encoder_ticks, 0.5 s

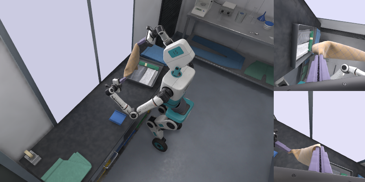R joints 118 6 -46 73 71 -109 38, 503 13 523, 64 31 -71, 44 -90 0, 2. L joints 38 40 4 87 115 -99 57, 480 234 254, 10 -97 -24, 36 -19 91, 2. Torso joints 253. Base. Camera -290 1231 1639, 33 -53 -78, -81 -58 6
3388,2113,1525,2877,2854,809,2482,2,2479,2506,2097,3038,3362,922,2699,2,253,0,0,2048

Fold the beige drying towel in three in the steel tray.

3388,2114,1525,2878,2855,809,2482,1,2479,2506,2098,3038,3362,922,2698,0,253,0,0,2048
